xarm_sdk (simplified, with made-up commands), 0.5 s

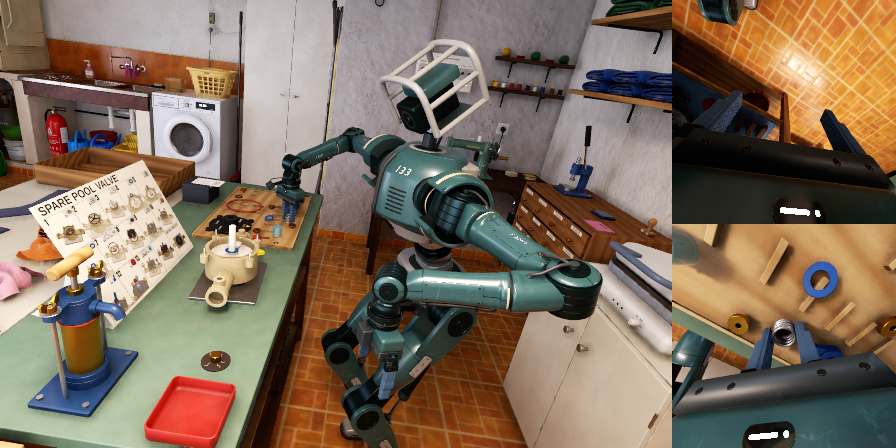R 315 -418 848, 0 1 -100, 48 -88 -1, 31. L 281 403 853, 0 0 -100, 0 100 0, 110. Base. Camera 602 989 1437, -30 -87 -38, -95 27 12
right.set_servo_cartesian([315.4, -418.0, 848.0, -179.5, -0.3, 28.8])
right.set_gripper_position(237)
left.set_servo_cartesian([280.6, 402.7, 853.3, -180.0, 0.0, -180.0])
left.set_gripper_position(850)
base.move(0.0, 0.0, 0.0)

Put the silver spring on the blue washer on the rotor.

right.set_servo_cartesian([315.3, -418.1, 861.8, -179.5, -0.3, 28.8])
right.set_gripper_position(142)
left.set_servo_cartesian([280.5, 402.6, 853.5, -180.0, 0.0, -180.0])
base.move(-0.1, 0.0, 0.0)
